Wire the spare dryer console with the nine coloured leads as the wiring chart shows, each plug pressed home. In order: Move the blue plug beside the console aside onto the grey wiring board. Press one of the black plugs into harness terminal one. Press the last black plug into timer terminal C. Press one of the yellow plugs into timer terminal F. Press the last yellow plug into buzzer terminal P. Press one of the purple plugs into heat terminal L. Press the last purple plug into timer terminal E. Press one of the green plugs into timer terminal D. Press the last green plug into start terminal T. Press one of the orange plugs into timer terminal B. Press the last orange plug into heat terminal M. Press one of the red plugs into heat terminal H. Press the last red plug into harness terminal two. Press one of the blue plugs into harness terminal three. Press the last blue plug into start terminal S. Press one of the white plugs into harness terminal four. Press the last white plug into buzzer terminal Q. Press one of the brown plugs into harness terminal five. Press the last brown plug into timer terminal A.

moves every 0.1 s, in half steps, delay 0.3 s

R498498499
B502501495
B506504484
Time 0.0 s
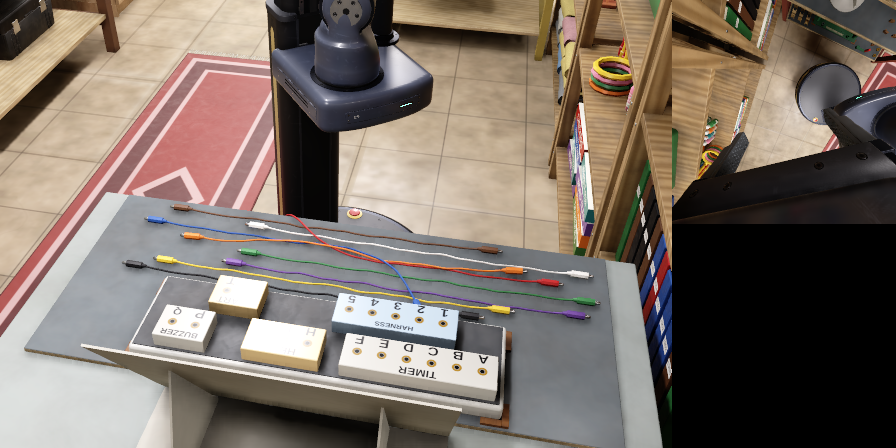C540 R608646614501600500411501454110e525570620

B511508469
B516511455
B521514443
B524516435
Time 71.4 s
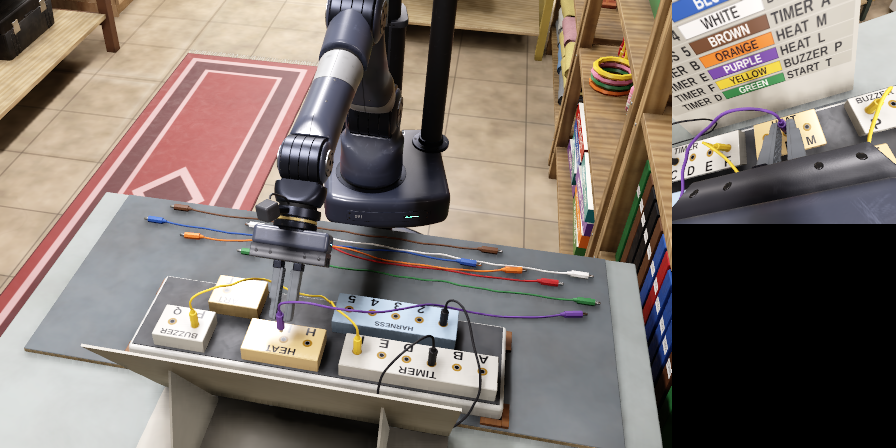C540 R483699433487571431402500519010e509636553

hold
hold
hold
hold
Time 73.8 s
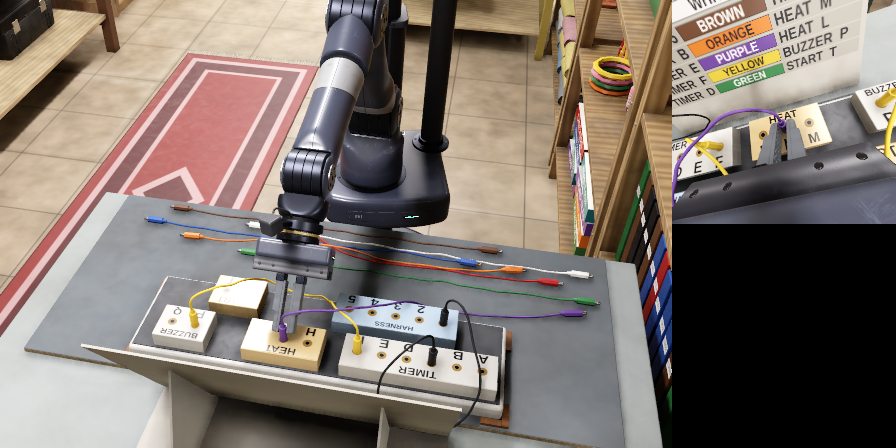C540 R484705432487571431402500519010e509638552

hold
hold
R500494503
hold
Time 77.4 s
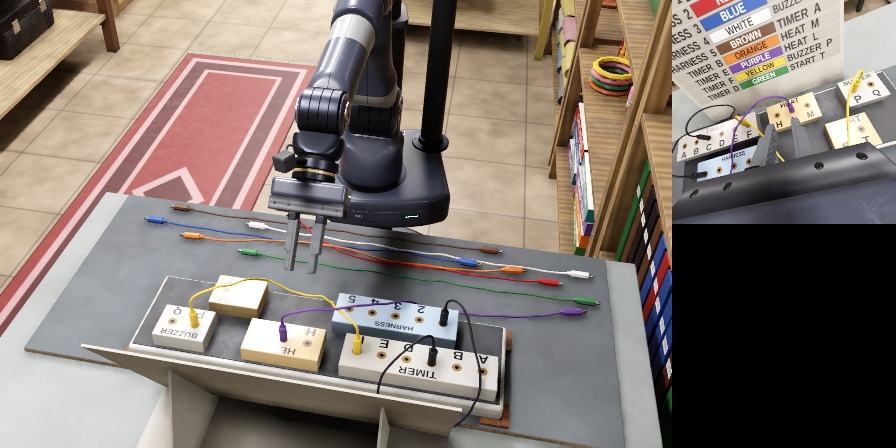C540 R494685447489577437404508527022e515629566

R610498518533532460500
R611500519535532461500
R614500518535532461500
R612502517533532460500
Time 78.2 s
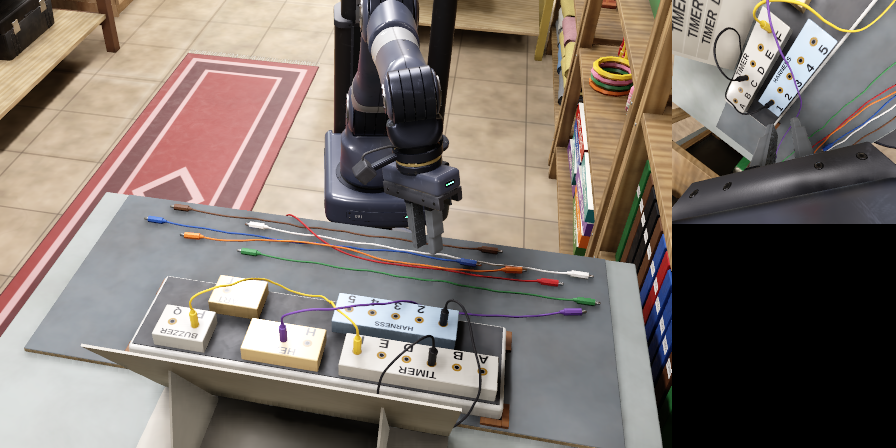C540 R543683455522596481443528577022e525638549

R603538513533532460500
R591566509531528463500
R577588508528526466500
R562598504523524470500
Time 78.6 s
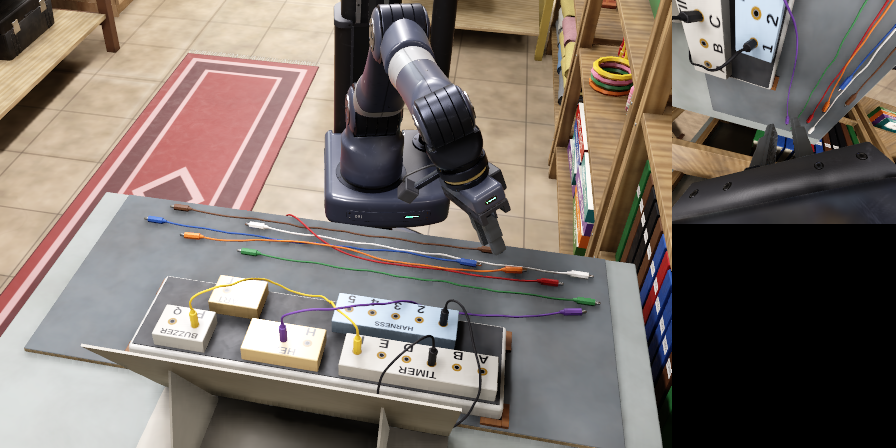C540 R567686459547588496471520594022e529643544

R548588503518520476500
R533566503513514482500
R519540502508508489500
R506516502504504495500
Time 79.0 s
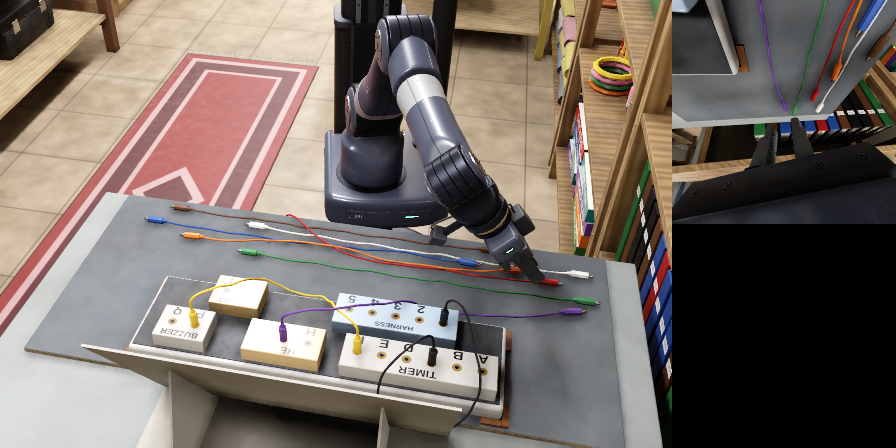C540 R583705460566575501492505600022e531646541

hold
hold
R497500500
hold
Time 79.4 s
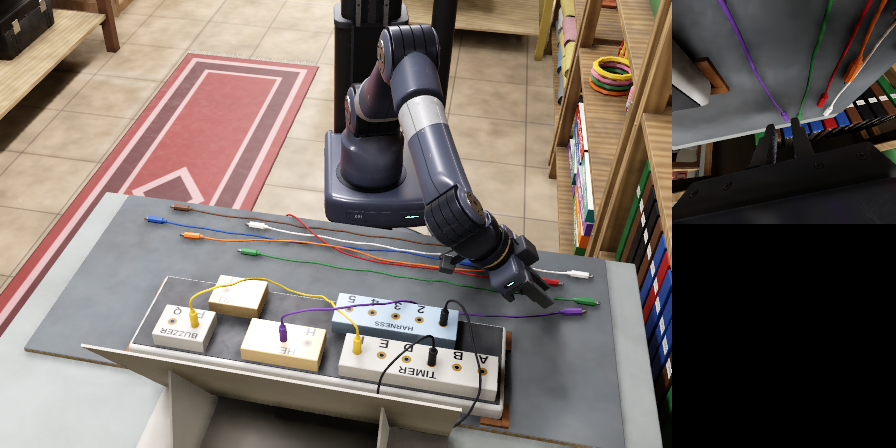C540 R587712460571570502498500600022e531648539

hold
hold
R516504502
R530510503
R539516502
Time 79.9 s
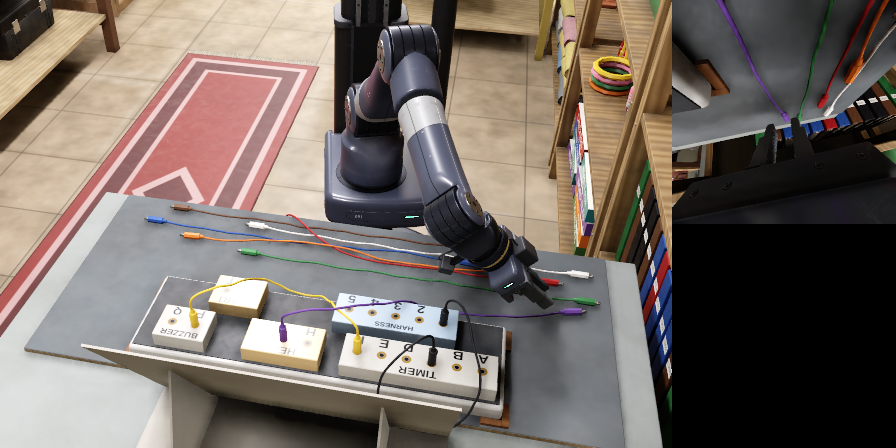C540 R587713460571570502498500600022e531648539

R542518501
R533520503
R523522503
R515520504
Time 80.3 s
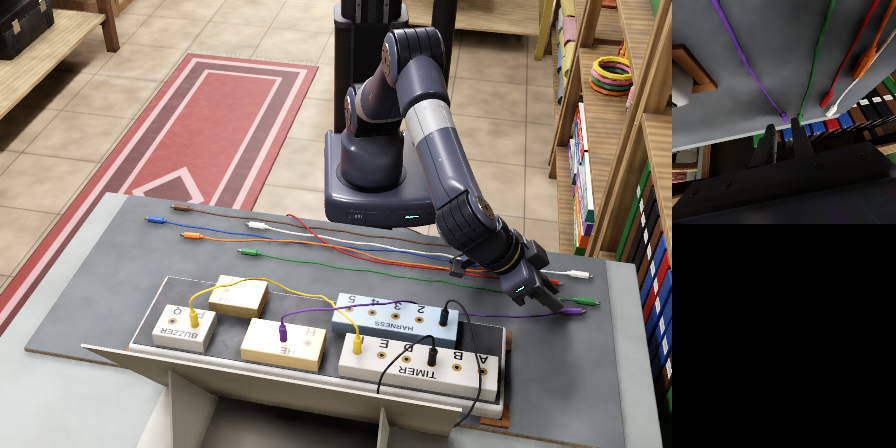C540 R593716460571571502498500600022e535650538

R509516502
R503508502
hold
hold
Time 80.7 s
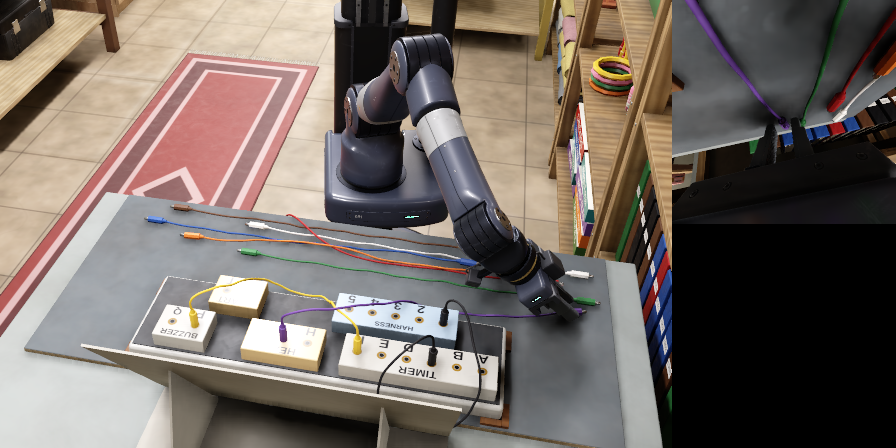C540 R599721460571571502498500600022e537652536

R500502503500500500478
hold
hold
hold
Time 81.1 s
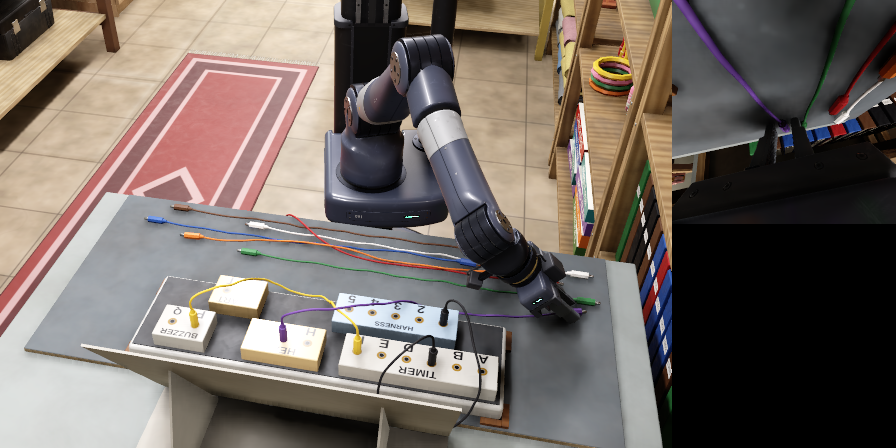C540 R599721460571570501498500600020e537652537

hold
hold
R490478503500498503500
R479452502496496505500
R463430499488488513500
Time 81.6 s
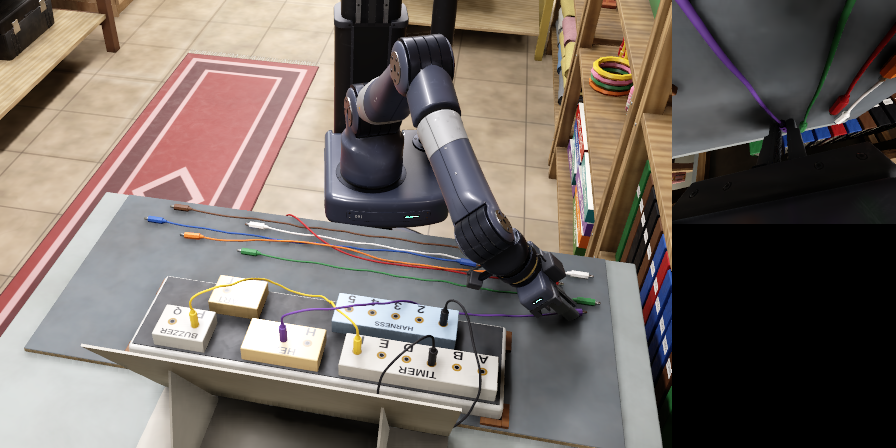C540 R599721460571570501498500600011e537651537

R453420499479478524500
R448414496473472532500
R446414495469470537500
R445418493468470539500
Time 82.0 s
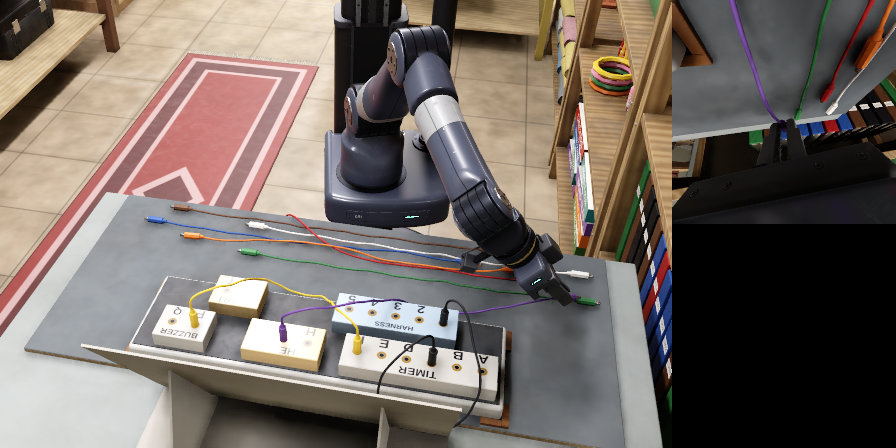C540 R592708460563577501488508599011e535647540

R440422490468468539500
R430436482468468539500
R422452474468470539500
R411470462468470539500
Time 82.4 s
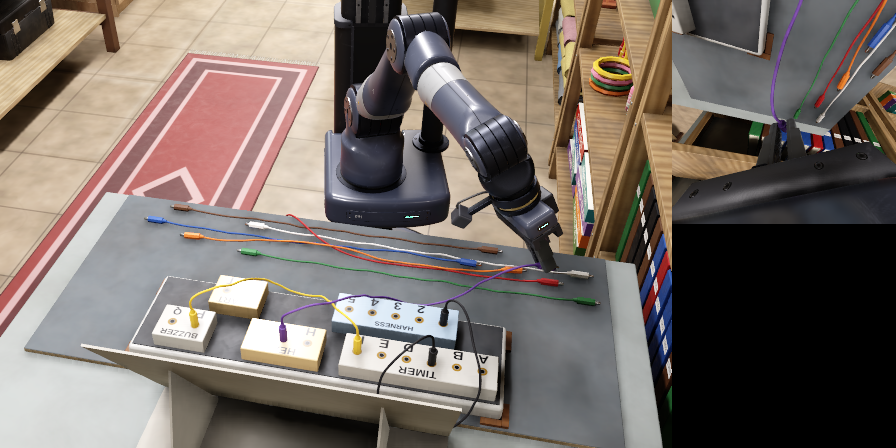C540 R580690458540592492461524589011e535644544

R402484454468468539500
R397488447468468539500
R397490447467468537500
R397490447467468537500
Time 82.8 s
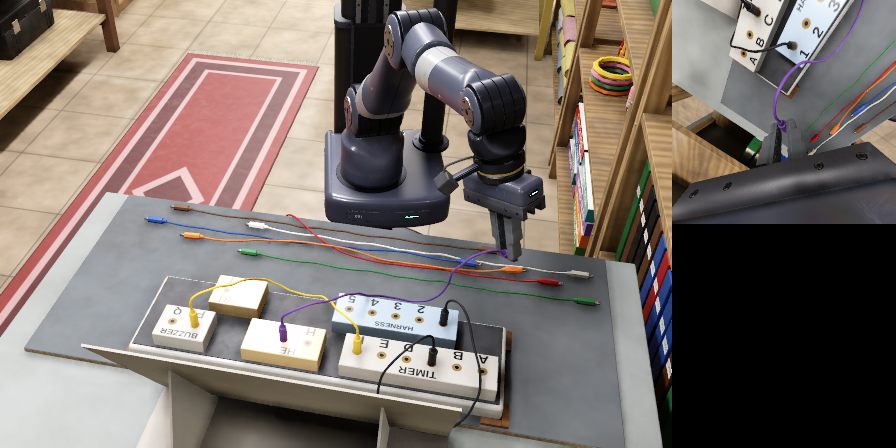C540 R560683449515596476434528570011e533643545

R399490448467470537500
R398490446467470537500
R400492447467470537500
R418510456472472534500
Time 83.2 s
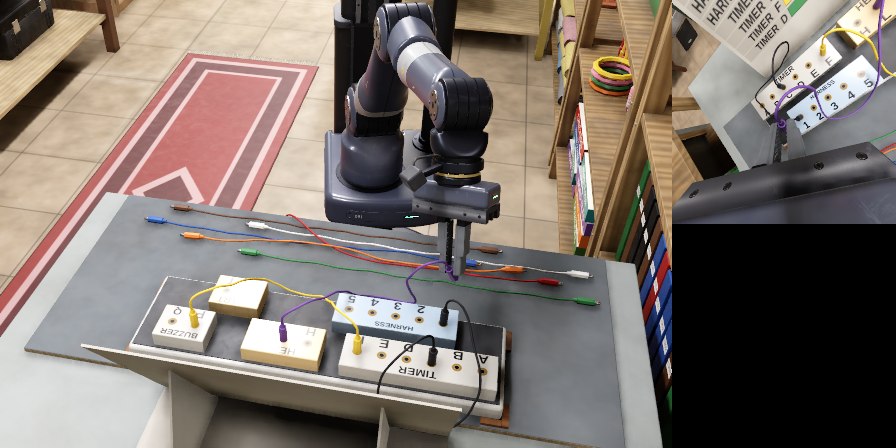C540 R538681437497589454413520545011e528640547

R435532466475476529500
R463560479484486518500
R489576494491494508500
R499572502495496504500
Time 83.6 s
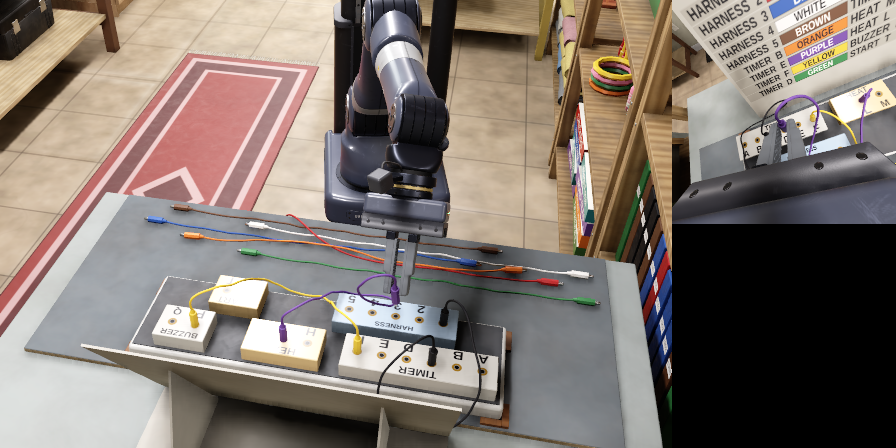C540 R520683427487575435403504523011e523638550

R500552503496496502500
R499526502
R499508502
hold
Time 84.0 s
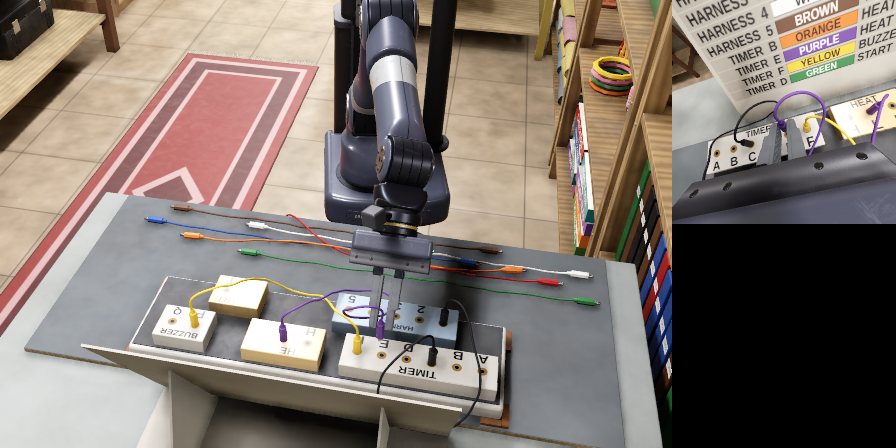C540 R519698426487571431402500519011e523638549

hold
R500498503
hold
hold
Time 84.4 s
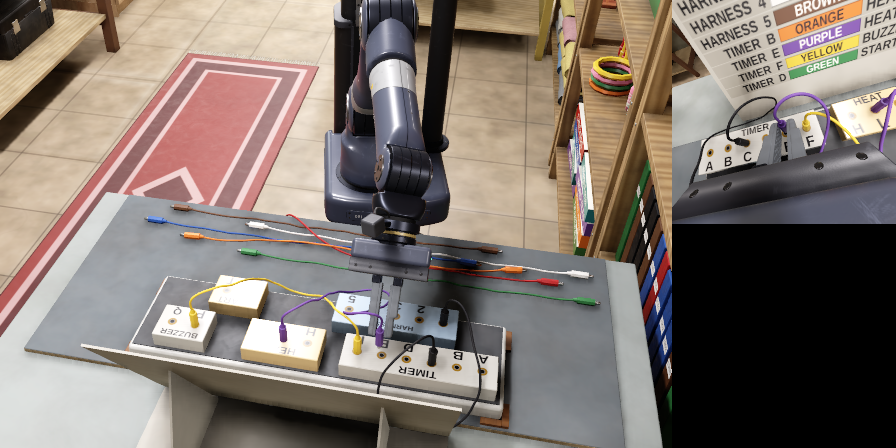C540 R518699426487571431402500519011e523639549

hold
hold
hold
R503508500
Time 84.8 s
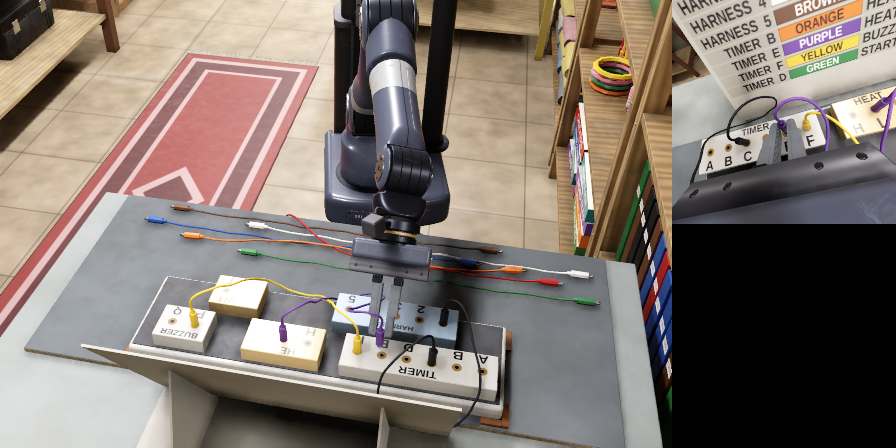C540 R519699426487571431402500519011e523639549

R506518499
R504520501
R502518501
R500518503
R500522503
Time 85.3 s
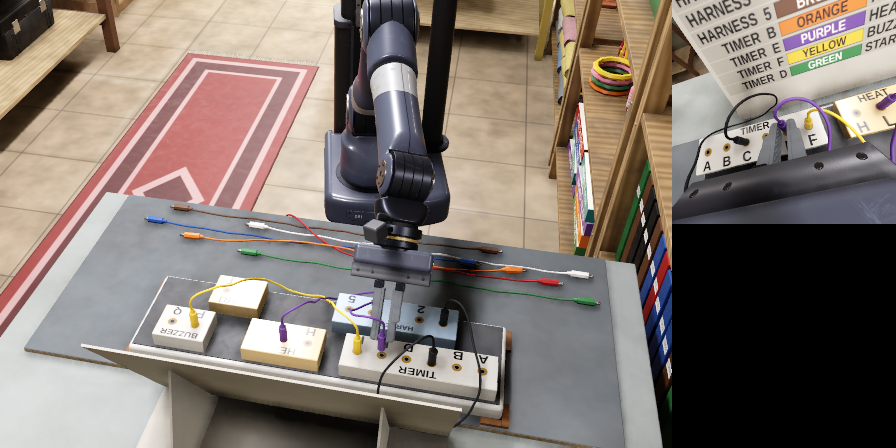C540 R520702426487571431402500519011e523639548

R500526503
R500528503
R499528502
R500518503
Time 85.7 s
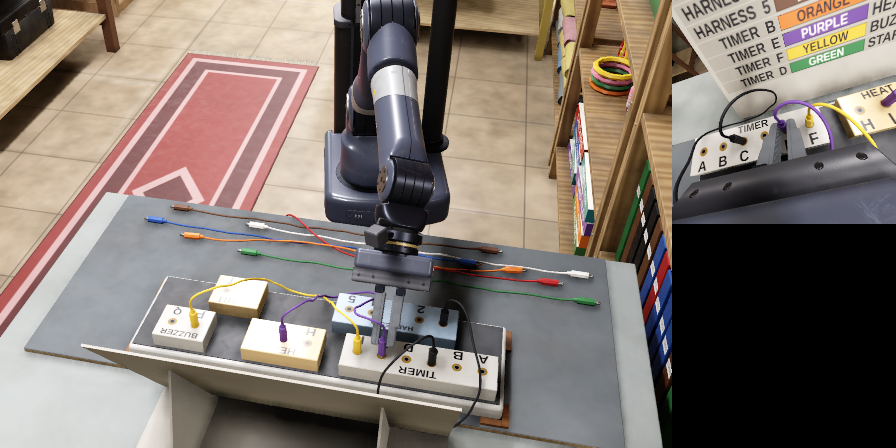C540 R520704426487569429402500519011e523639548

R499512502
R499504502
R500498503
R500494503
hold
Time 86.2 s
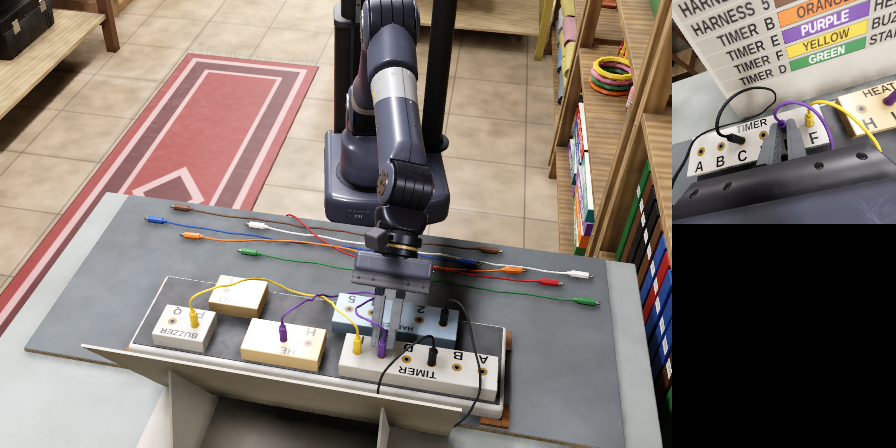C540 R520705426487570430402500519011e523640548

hold
R500494503500500500510
R500494503500500500508
hold
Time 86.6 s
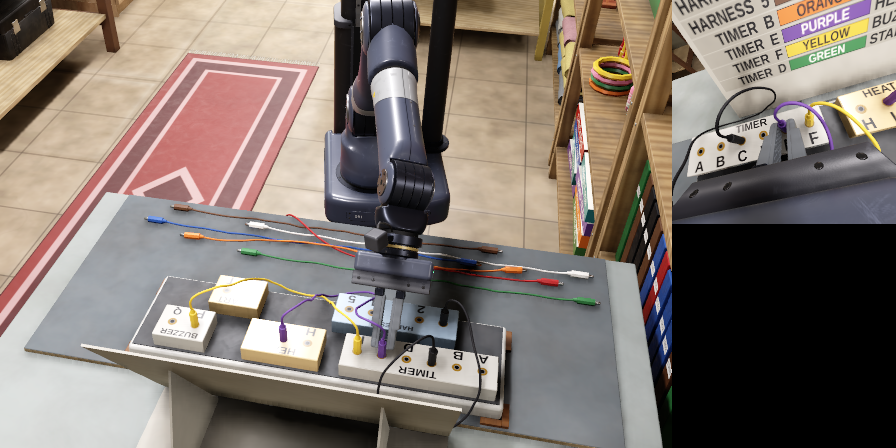C540 R520705426487571431402500519011e523640547

hold
R500488510
R502472527
R507446543
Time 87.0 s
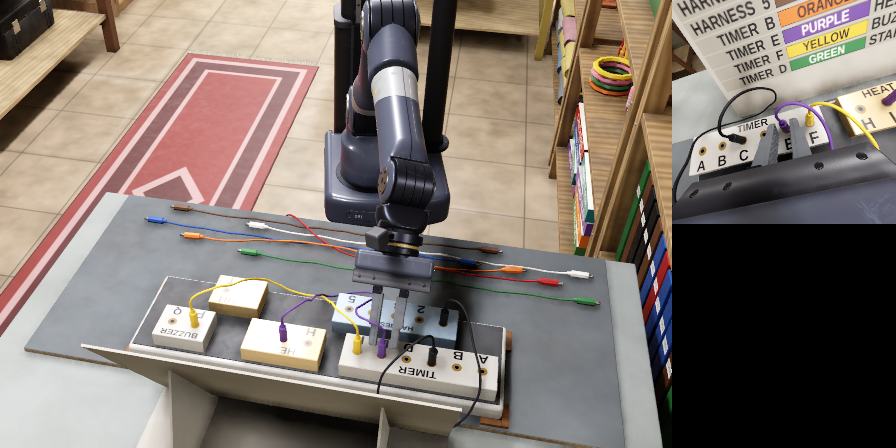C540 R520704426487571431402500519019e523640548

R512422554
R521418558505506494503
R538434559512516481500
R551462551519526472500
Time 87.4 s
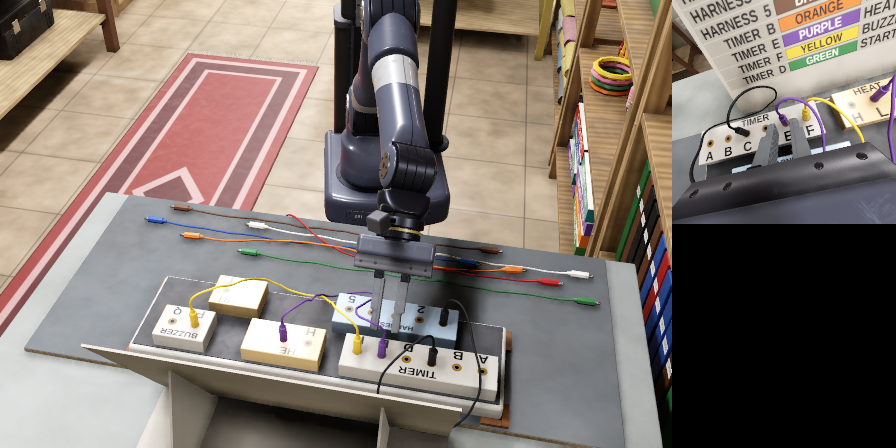C540 R521696432487571431402500519019e524633557

R563480545525532464500
R567492541526532462500
R570494540527532461500
R569496542527534461500
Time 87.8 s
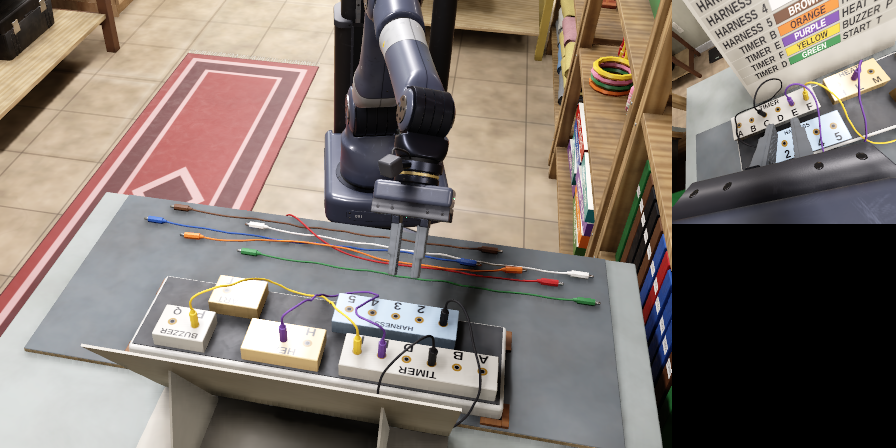C540 R530684444490579440407513533022e526631563

R570498540526534462500
R570500540526532462500
R570500540527532461500
R568502539525532461500
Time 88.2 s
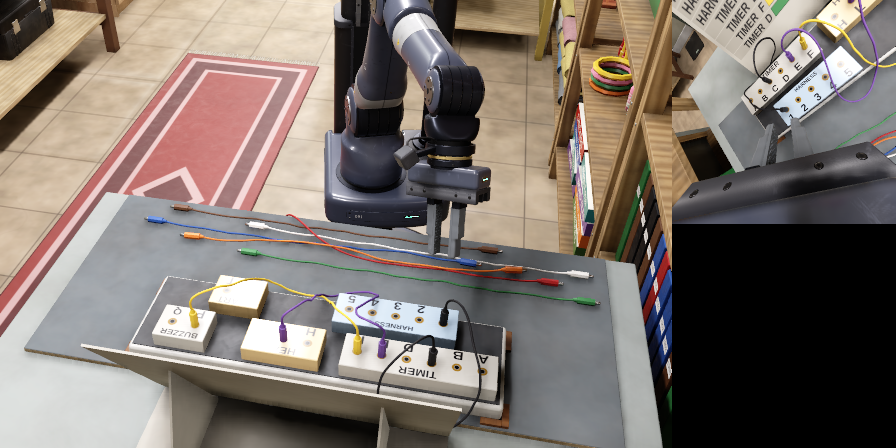C540 R546683453502591459425529559022e529632560

R571504539525534461500
R573504540527534461500
R571504539527532461500
R569516532525532461500
